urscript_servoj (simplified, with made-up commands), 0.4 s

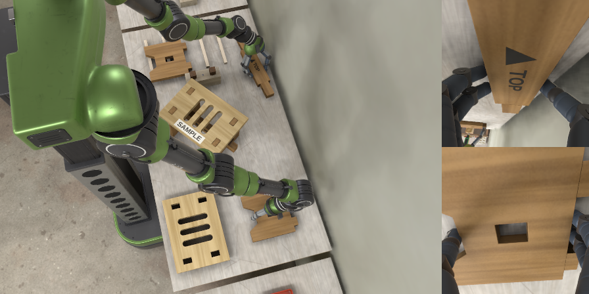R joints 16 23 38 -10 -100 -14, 455 -349 17, 0 0 -100, 100 -1 0, 126, tips 0 -75 144, 12 70 146, -12 70 146. L joints 19 21 35 64 -34 132, 579 258 22, 7 -51 -86, 99 15 0, 58, tips 0 37 145, 12 -41 146, -12 -36 147. Torso joints 828. Base. Camera 170 -599 1535, 10 34 -93, 97 -26 1
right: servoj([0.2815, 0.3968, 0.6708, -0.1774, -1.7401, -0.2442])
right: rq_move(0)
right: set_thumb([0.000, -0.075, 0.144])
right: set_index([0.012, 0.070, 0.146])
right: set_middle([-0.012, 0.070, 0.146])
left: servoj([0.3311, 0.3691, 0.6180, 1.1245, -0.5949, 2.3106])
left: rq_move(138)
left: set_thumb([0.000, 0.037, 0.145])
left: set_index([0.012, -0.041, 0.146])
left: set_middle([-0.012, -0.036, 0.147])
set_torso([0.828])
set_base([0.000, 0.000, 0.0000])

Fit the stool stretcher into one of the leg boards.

right: servoj([0.2853, 0.3700, 0.7313, -0.1748, -1.7620, -0.2550])
right: rq_move(33)
right: set_thumb([0.000, -0.036, 0.152])
right: set_index([0.012, 0.041, 0.151])
right: set_middle([-0.012, 0.040, 0.151])
left: servoj([0.3305, 0.3540, 0.6445, 1.1227, -0.5974, 2.3119])
left: rq_move(139)
left: set_thumb([0.000, 0.038, 0.145])
left: set_index([0.012, -0.036, 0.147])
